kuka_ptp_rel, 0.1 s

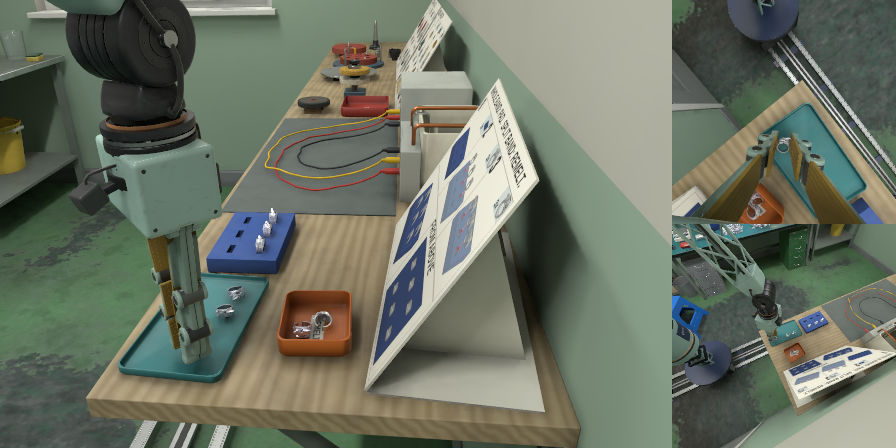R joints 29 43 108 -1 28 18, 682 -361 892, 1 -1 -100, 73 69 0, 24. Torso joints 144. Base. Camera 172 -602 1295, 89 11 -44, 11 -99 -2

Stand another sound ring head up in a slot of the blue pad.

PTP_REL {A1 -0.91, A2 -0.63, A3 0.09, A4 -3.63, A5 0.02, A6 1.01}
GRIP(20.4)
